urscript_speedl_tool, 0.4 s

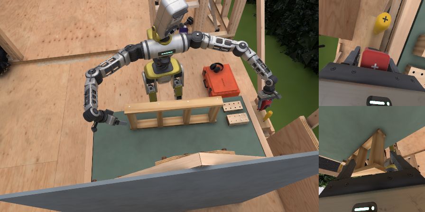R -284 1062 558, 45 85 28, -80 25 55, 100. L 690 1260 753, 7 94 -34, -98 0 -19, 66. Base. Camera 1317, -3 85 52, 100 4 0

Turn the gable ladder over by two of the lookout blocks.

speedl(in_tool([0.084, -0.009, 0.006, 0.36, -0.46, 0.42]), a=5) # right
rq_move(22) # right
speedl(in_tool([0.044, 0.000, -0.117, 0.00, 0.00, 0.00]), a=5) # left
rq_move(103) # left
set_base([0.000, 0.000, 0.000])
